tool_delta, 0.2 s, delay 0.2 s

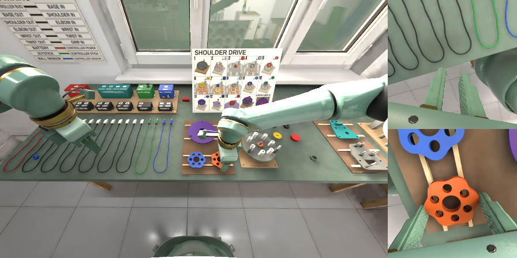R 110 470 229, 1 100 -1, 0 1 100, 73. L -304 337 204, 0 100 0, 85 0 -52, 20. Base. Head 0 51. Camera 495, 0 78 63, 100 0 0

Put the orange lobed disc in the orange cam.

R500500475500500500491 L500500500500500500500
